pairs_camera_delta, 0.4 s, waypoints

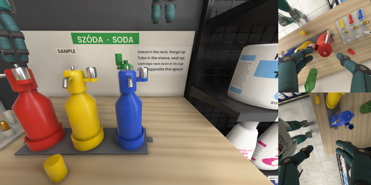R 33 -122 131, -1 93 37, 17 -36 92, 59, tips 0 -39 145, 12 38 147, -12 37 147. L -330 -94 257, 0 93 37, -88 -18 45, 62, tips 0 40 145, 12 -39 146, -12 -39 146. Base. Camera 301, 0 -93 -37

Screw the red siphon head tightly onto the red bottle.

R: position x=+0 y=+0 z=+0 grip=+1 thumb thumb_x=+0 thumb_y=+0 thumb_z=+0 index index_x=+0 index_y=+0 index_z=+0 middle middle_x=+0 middle_y=+0 middle_z=+0 | L: position x=+0 y=+0 z=+0 rotation rx=+0.2 ry=-43.6 rz=-16.9 grip=+1 thumb thumb_x=+0 thumb_y=+0 thumb_z=+0 index index_x=+0 index_y=-1 index_z=+0 middle middle_x=+0 middle_y=-1 middle_z=+0
